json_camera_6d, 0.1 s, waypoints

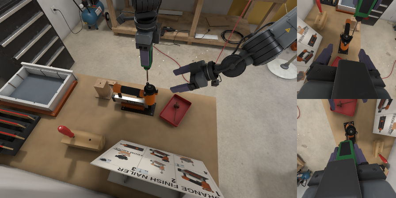R -6 -163 542, 2 53 85, -22 83 -51, 46. L 113 -76 575, -79 16 60, 22 -83 51, 84. Base. Camera 1544, -2 -53 -85
{"right": {"position": [-0.006, -0.163, 0.542], "rotation": [0.975, 0.178, -0.133, -0.221, 0.830, -0.512], "gripper": 0.046}, "left": {"position": [0.113, -0.076, 0.575], "rotation": [-0.577, -0.535, -0.617, 0.221, -0.829, 0.513], "gripper": 0.084}, "base": [0.000, 0.000, 0.000]}

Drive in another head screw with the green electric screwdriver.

{"right": {"position": [-0.005, -0.153, 0.556], "rotation": [0.975, 0.178, -0.133, -0.221, 0.830, -0.513], "gripper": 0.036}, "left": {"position": [0.112, -0.076, 0.575], "rotation": [-0.577, -0.536, -0.616, 0.221, -0.829, 0.514], "gripper": 0.084}, "base": [0.000, 0.001, 0.000]}
